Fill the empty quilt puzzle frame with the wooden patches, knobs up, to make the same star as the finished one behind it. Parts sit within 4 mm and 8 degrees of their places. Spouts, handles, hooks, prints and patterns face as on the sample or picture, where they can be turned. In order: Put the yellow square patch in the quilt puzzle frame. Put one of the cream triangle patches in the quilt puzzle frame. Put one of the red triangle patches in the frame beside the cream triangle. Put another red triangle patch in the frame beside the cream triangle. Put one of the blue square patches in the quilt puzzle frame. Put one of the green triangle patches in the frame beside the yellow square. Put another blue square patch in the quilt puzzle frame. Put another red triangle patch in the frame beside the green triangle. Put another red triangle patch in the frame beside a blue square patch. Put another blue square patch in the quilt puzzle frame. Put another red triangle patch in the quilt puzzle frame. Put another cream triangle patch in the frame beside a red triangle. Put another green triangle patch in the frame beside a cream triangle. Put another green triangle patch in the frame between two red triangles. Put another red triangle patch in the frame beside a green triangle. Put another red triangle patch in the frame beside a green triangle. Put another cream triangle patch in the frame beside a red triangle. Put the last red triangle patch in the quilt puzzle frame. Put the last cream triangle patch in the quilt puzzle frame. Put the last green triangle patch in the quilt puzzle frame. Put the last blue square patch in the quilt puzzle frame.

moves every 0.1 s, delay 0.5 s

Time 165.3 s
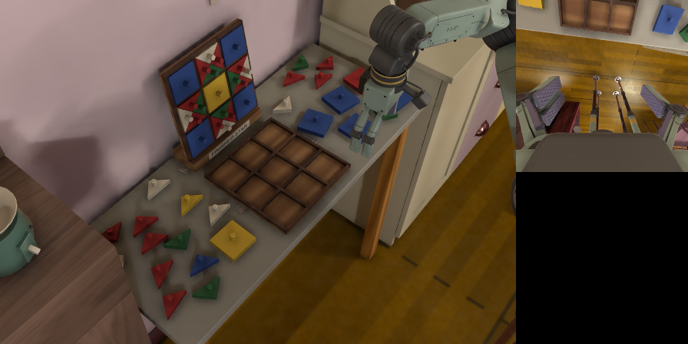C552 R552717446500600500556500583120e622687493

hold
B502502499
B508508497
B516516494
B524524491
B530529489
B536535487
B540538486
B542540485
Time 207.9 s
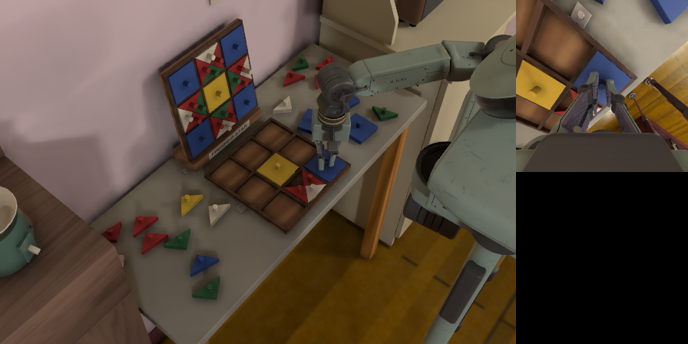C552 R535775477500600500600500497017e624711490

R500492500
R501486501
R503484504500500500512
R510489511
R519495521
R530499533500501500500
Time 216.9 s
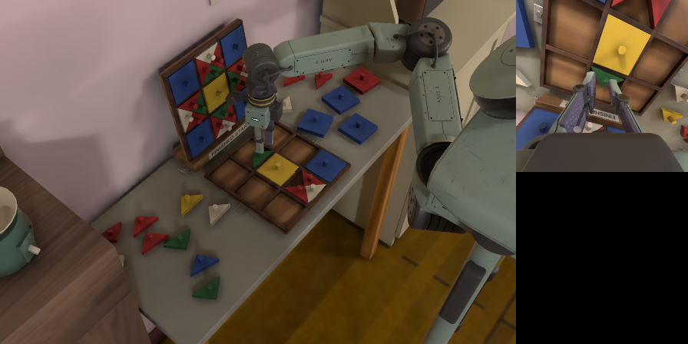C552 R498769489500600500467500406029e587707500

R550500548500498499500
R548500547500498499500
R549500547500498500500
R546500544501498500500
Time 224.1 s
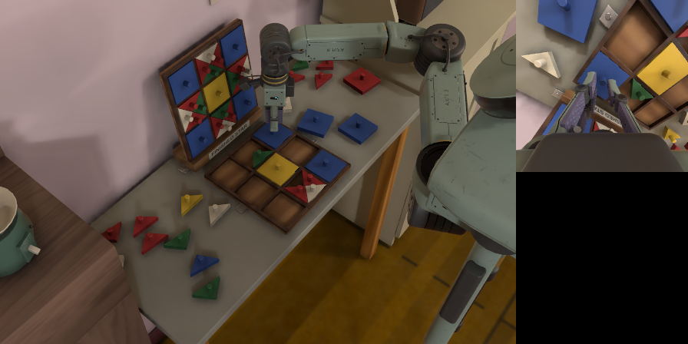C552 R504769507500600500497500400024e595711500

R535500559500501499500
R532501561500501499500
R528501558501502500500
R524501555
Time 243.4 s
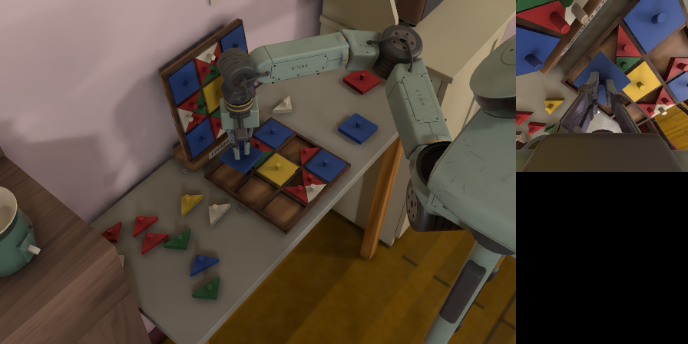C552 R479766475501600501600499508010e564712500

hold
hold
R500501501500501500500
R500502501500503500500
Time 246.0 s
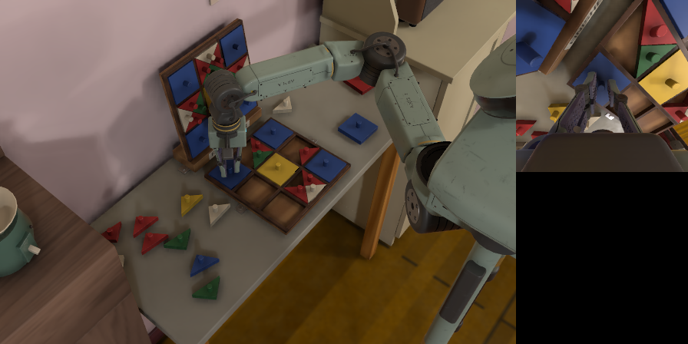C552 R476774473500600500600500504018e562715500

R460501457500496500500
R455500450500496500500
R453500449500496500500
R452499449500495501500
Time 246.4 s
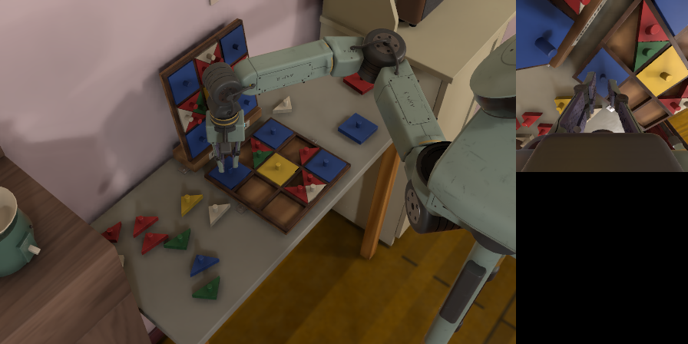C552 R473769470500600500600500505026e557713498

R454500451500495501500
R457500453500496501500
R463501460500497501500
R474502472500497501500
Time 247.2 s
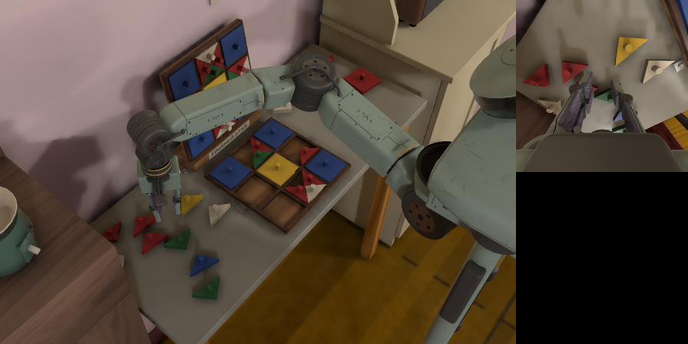C552 R438769432501600500599499516030e516713472

hold
hold
R500507500
R500513499
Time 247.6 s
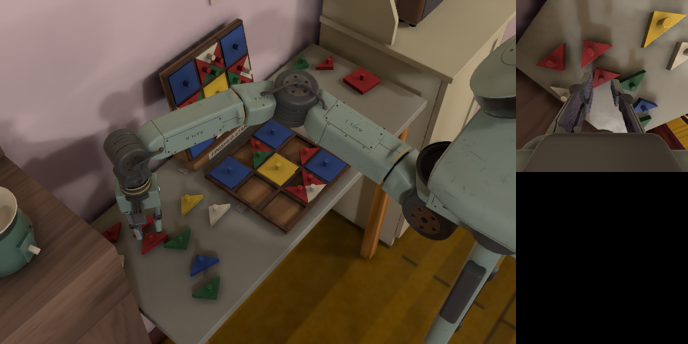C552 R432771426501600501598499518030e512715468

R501516499
R501512499500500500470
R500506500
hold
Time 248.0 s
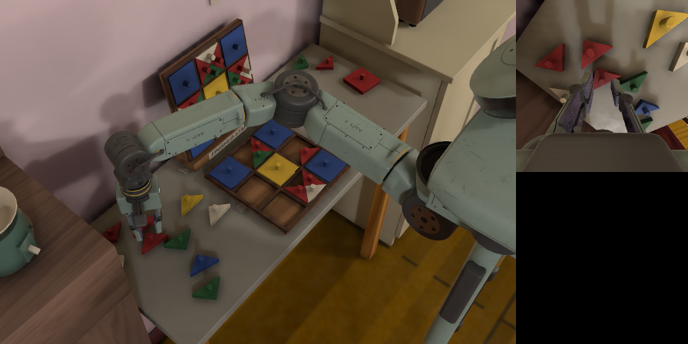C552 R432772426500600500598500518030e512715468

R500500500
hold
hold
hold
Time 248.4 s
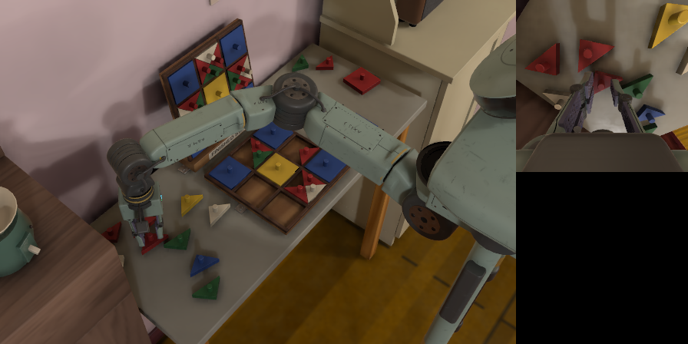C552 R432777426500600501598500518022e512718468

hold
hold
R500496500
R500490500
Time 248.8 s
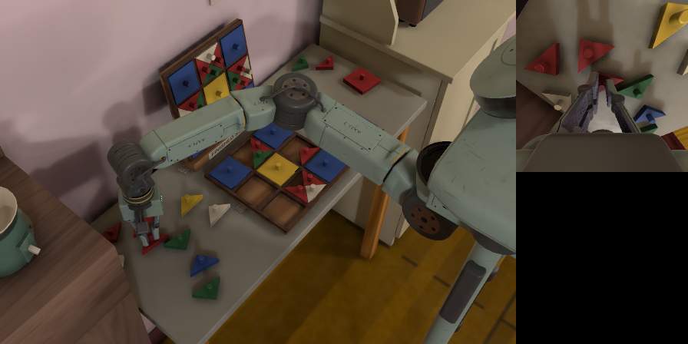C552 R432777426500600501598500518011e512718469

R504479502
R511472505500499500500
R525475512500498500500
R538484519500498500500
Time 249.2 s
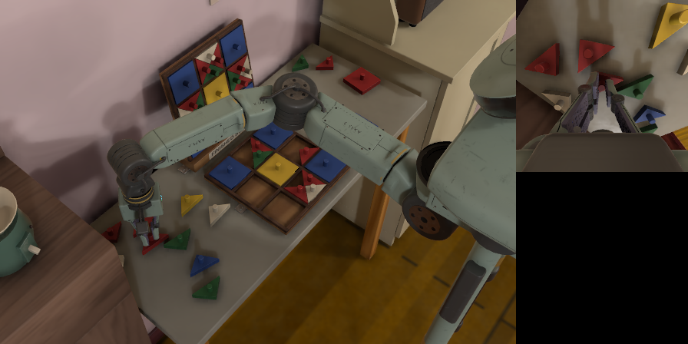C552 R432776426500600501598500518011e512717469

R551493525500497499500
R560497528499497499500
R564500530499496499500
R564501531500496499500
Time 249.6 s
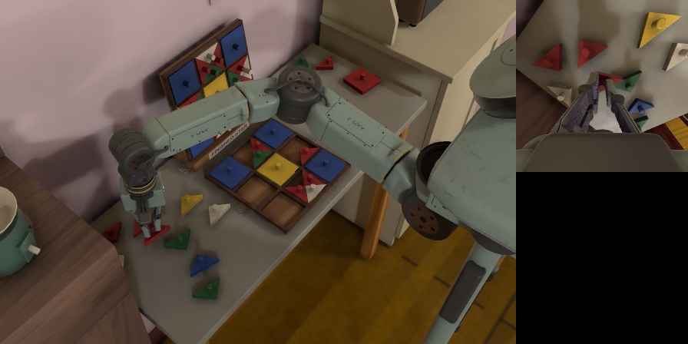C552 R437767428499600501598500520011e516712472

R562501530500496498500e558506530
R563501530500497498500e561507526
R559501528500497498500
R551502524500497499500
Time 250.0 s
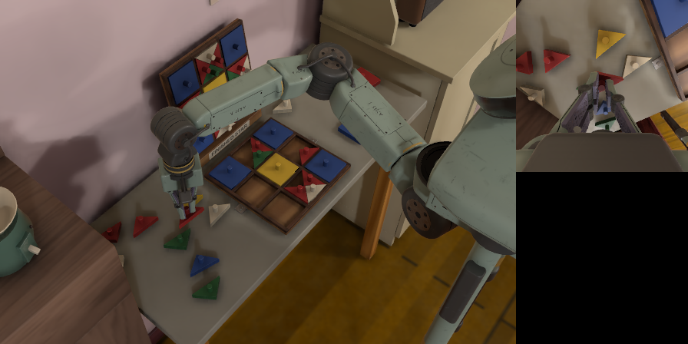C552 R460765439498600500597501524011e537710488

R537509517
R522516510500498499500
R510517505
R504513502
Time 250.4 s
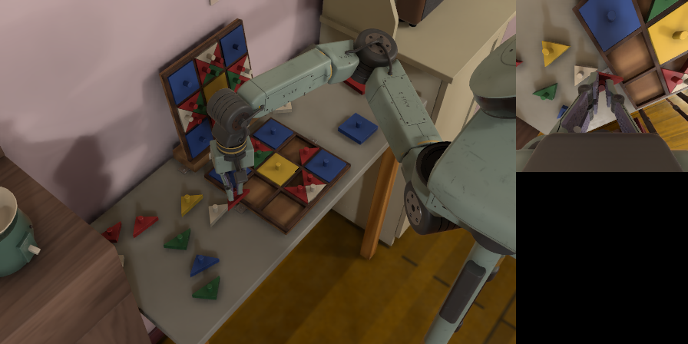C552 R485765451499600501596501529011e561712499

R501506500
hold
hold
hold
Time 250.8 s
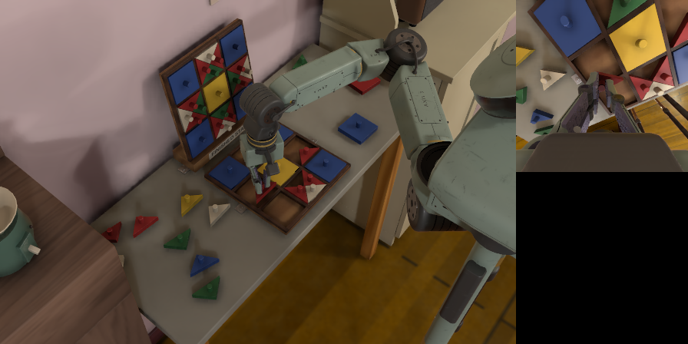C552 R496770456500600501595500531011e573716502

R499502501500501500500
R499503501
R499504500499501500500
R500504500
R500504500
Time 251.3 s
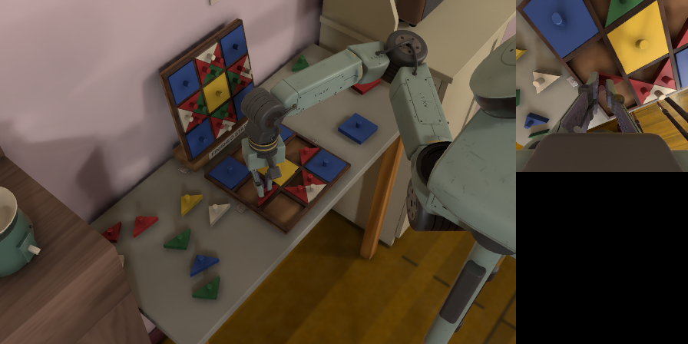C552 R496772456500600501595500531011e573716502

R500504500
R500505499
R501505499
hold
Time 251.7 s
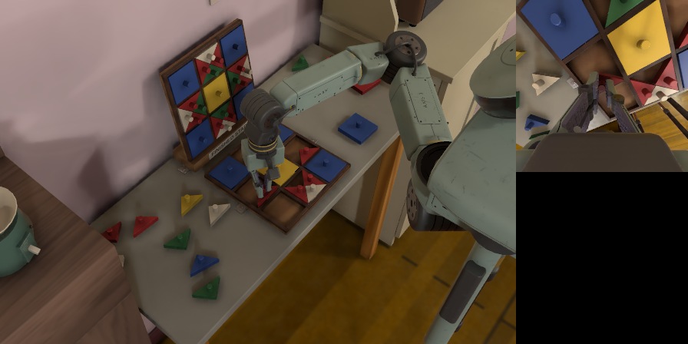C552 R496773456500600500595500530011e573717502

hold
R500500500
hold
hold
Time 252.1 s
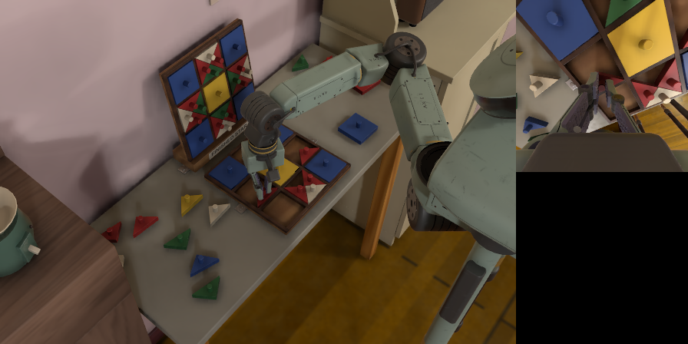C552 R496775456500600500595500530011e573718502

hold
R500500500500500500510
R500500500500500500508
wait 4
R500497500
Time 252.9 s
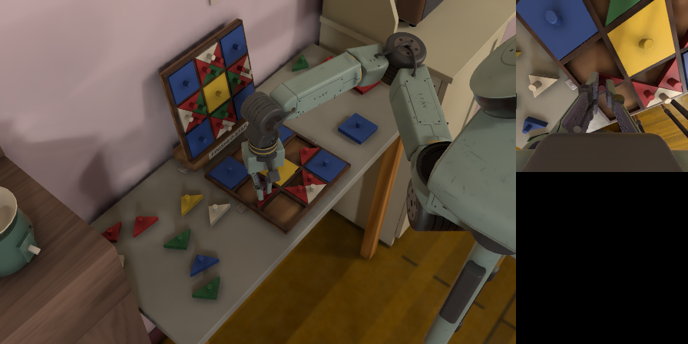C552 R496775456500600500595500530013e573718502

R500492500
R499486499
R496483498500499500512
R486488493500498500500
R475495486500496500500
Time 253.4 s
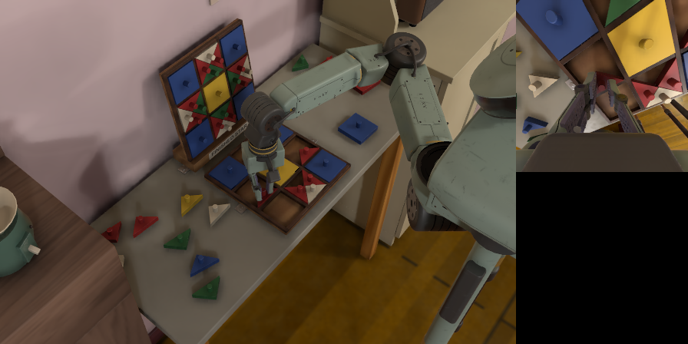C552 R496774456500600500595500530019e573718502

R460499478500493500500
R449500472500491500500
R442500468500490501500
R439500467500490501500
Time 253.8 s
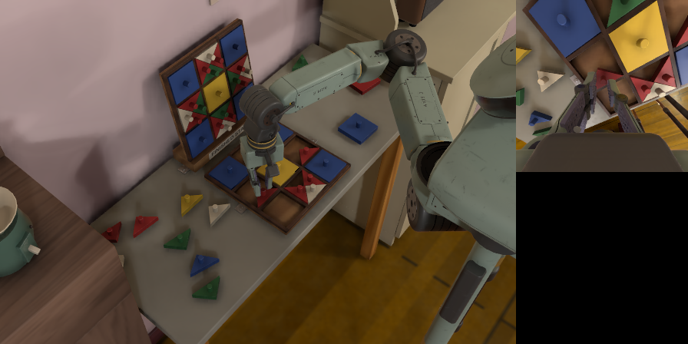C552 R493769454500600500595500531023e571715501

R439500467500490501500
R438500467500490502500
R439500467500490502500
R439500467499489502500
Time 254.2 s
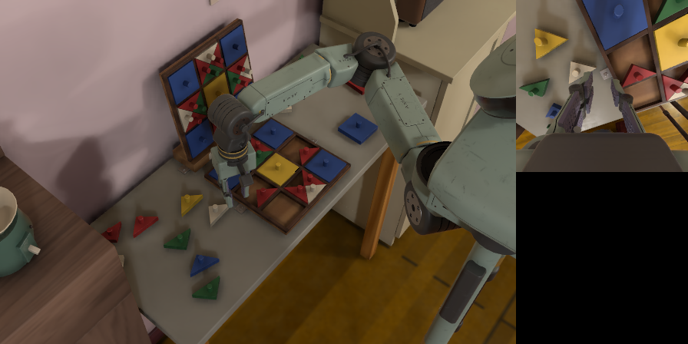C552 R474768444500600500591500542031e548714495

R439501467499489502500
R440501468500490502500
R444500470500491502500
R449500473500492502500
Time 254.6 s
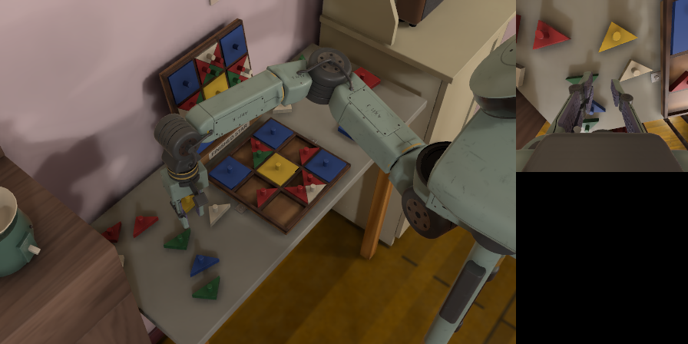C552 R449768430500600499584500555031e524715481

R464502482500494502500
R478504489
R490506496
R496506499500499501500
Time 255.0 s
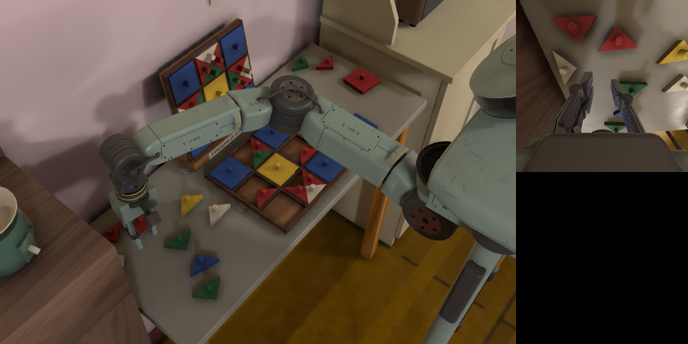C552 R425769417500600498575501566031e505717459

R499504500
hold
hold
R501507500
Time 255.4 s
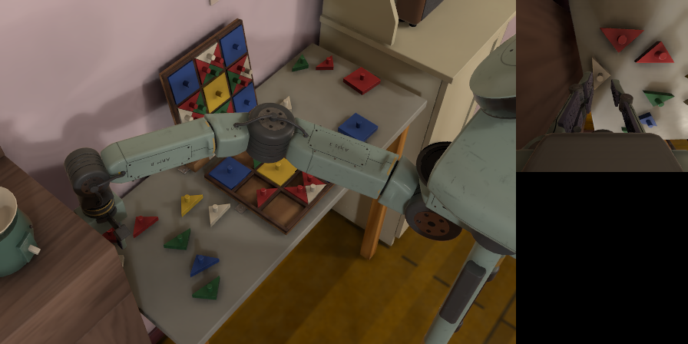C552 R415770411499600498571502570031e499719446

R501514499
R500516499
R500512500500500500470
R500506500
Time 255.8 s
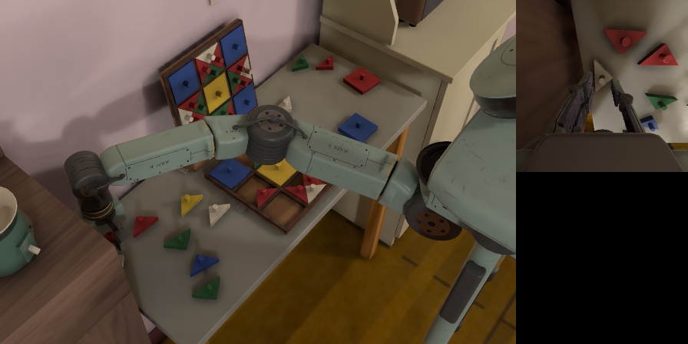C552 R414771411498600498571503571031e499719446

hold
hold
hold
hold
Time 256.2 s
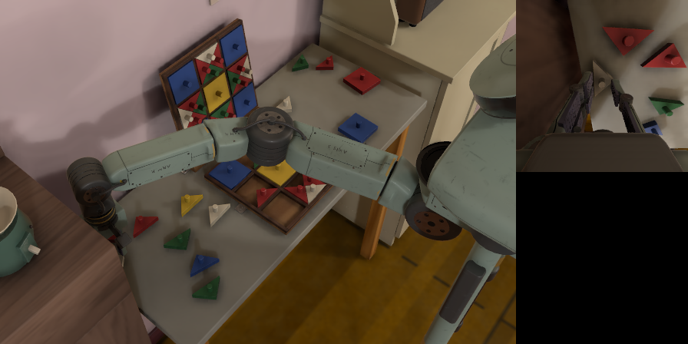C552 R414776411498600498571503571031e499722447

hold
hold
R500499500
R500496500
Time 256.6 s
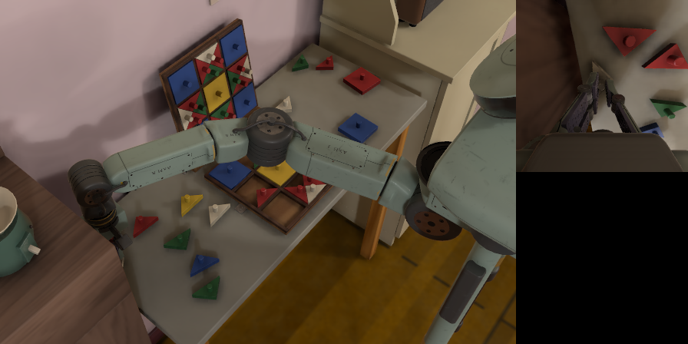C552 R414777411498600498571503571011e499722447

R501490501
R504480503
R510472506
R524473514
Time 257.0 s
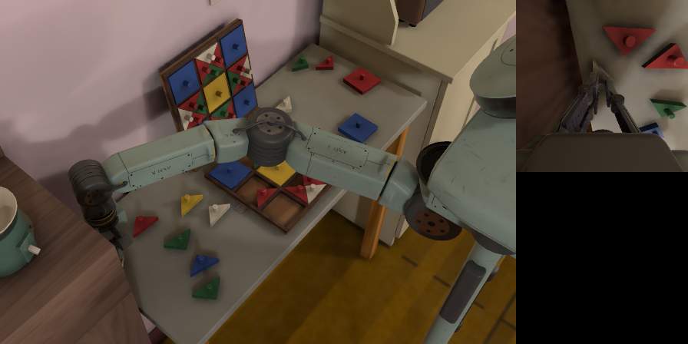C552 R414777411498600498571503571010e499722447

R538483523
R550492531500499500500
R557498535
R560500536500499498500
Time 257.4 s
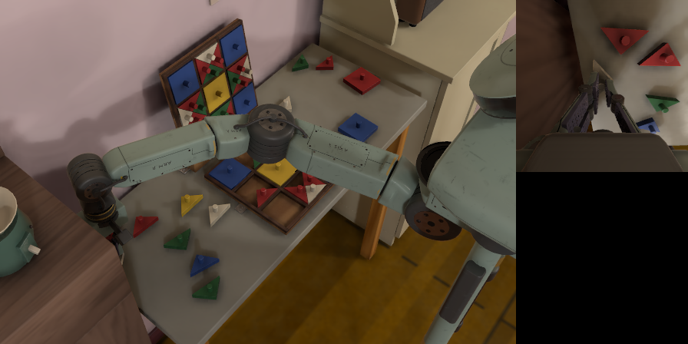C552 R416769412498600498570503571010e500718449

R560500536500499498500
R561501536500498498500
R561501537
R561501537
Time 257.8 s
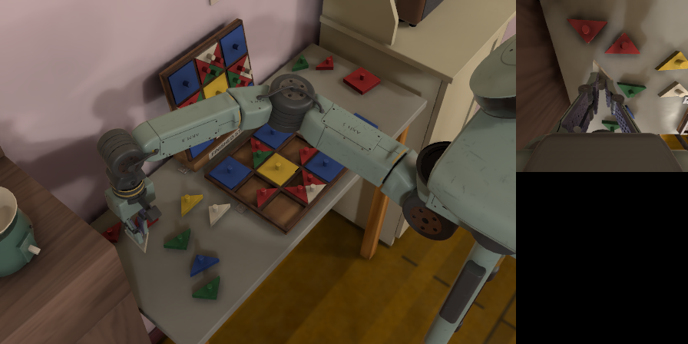C552 R435765423496600499570504572010e514714471

R559500536500499499500
R557500534
R549502529500499499500
R535507521500499498500
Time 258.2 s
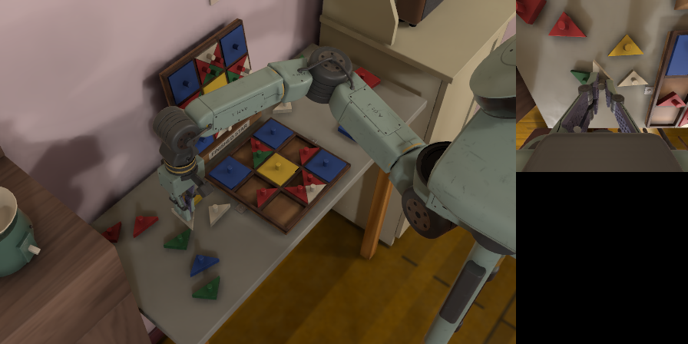C552 R460765438497600499568503573010e536714489

R521512513
R509514506
R503512502e502510502
R500506500
